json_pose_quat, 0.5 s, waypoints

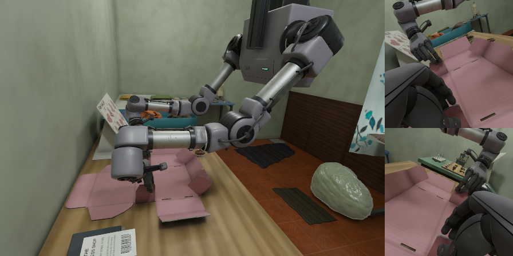R 501 -122 855, -24 22 -95, 7 98 21, 16, tips 15 31 125, 22 61 126, 5 61 126, -11 40 66, -27 38 59. L 511 124 853, -26 -20 -94, 1 98 -21, 19, tips 15 -29 124, 22 -64 125, 5 -63 125, -11 -40 66, -27 -37 60. Base. Camera 564 726 1256, -29 -91 -31, -96 28 6
{"right": {"position": [0.501, -0.122, 0.855], "rotation": [0.122, -0.024, -0.986, -0.107], "gripper": 0.016, "thumb": [0.015, 0.031, 0.125], "index": [0.022, 0.061, 0.126], "middle": [0.005, 0.061, 0.126], "ring": [-0.011, 0.040, 0.066], "little": [-0.027, 0.038, 0.059]}, "left": {"position": [0.511, 0.124, 0.853], "rotation": [0.131, -0.016, -0.986, 0.102], "gripper": 0.019, "thumb": [0.015, -0.029, 0.124], "index": [0.022, -0.064, 0.125], "middle": [0.005, -0.063, 0.125], "ring": [-0.011, -0.040, 0.066], "little": [-0.027, -0.037, 0.060]}, "base": [0.000, 0.000, 0.000]}

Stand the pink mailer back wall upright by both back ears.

{"right": {"position": [0.502, -0.123, 0.852], "gripper": 0.000, "thumb": [0.015, 0.041, 0.124], "index": [0.020, 0.050, 0.126], "middle": [0.005, 0.051, 0.126], "ring": [-0.012, 0.041, 0.065]}, "left": {"position": [0.511, 0.124, 0.850], "rotation": [0.130, -0.016, -0.986, 0.104], "gripper": 0.003, "thumb": [0.015, -0.037, 0.124], "index": [0.022, -0.055, 0.125], "middle": [0.005, -0.053, 0.126], "ring": [-0.012, -0.041, 0.065], "little": [-0.027, -0.037, 0.059]}}
